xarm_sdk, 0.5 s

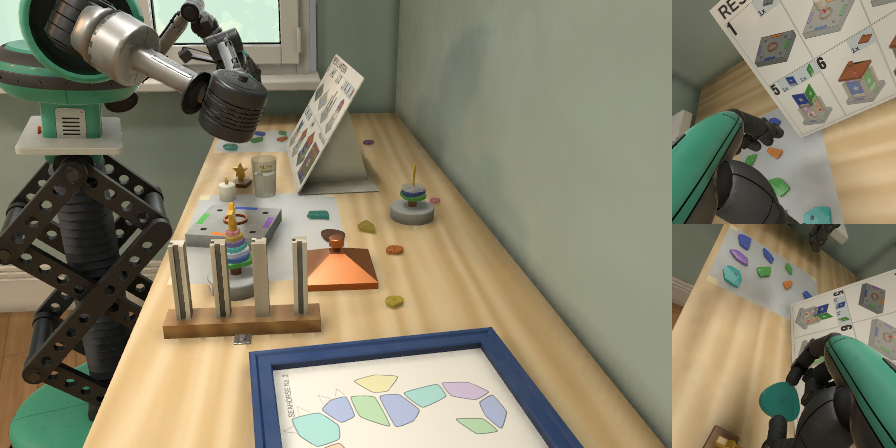R 342 28 942, 0 0 -100, 55 84 0, 19, tips 17 23 107, 17 69 108, 6 44 65, -10 42 58, -22 41 52. L 377 268 990, -5 0 -100, -100 0 5, 96, tips 15 12 123, 21 -106 124, 4 -106 125, -13 -107 122, -28 -104 102. Base. Camera 80 -1322 1268, 32 86 -40, 94 -35 0
right.set_servo_cartesian([341.9, 27.8, 941.7, 179.8, 0.1, 146.6])
right.set_gripper_position(168)
right.move_thumb(17.4, 22.9, 106.5)
right.move_index(17.0, 69.4, 107.6)
right.move_middle(6.4, 44.5, 64.5)
right.move_ring(-10.3, 41.7, 58.0)
right.move_little(-21.6, 41.0, 52.3)
left.set_servo_cartesian([377.4, 267.9, 990.0, 177.2, 0.0, -90.0])
left.set_gripper_position(850)
left.move_thumb(15.0, 12.0, 123.1)
left.move_index(21.1, -105.7, 124.2)
left.move_middle(4.0, -106.2, 125.3)
left.move_ring(-12.6, -106.9, 121.5)
left.move_little(-28.2, -104.4, 102.2)
base.move(0.0, 0.0, 0.0)

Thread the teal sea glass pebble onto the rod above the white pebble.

right.set_servo_cartesian([383.2, -76.9, 989.9, 180.2, -0.6, 143.6])
right.set_gripper_position(34)
right.move_thumb(17.2, 25.4, 105.4)
right.move_index(17.9, 64.6, 105.8)
right.move_middle(6.4, 44.7, 64.4)
right.move_ring(-10.6, 42.0, 57.8)
right.move_little(-21.0, 40.3, 52.7)
left.set_servo_cartesian([377.4, 267.8, 989.8, 177.2, 0.1, -90.0])
base.move(0.1, 0.0, 0.0)
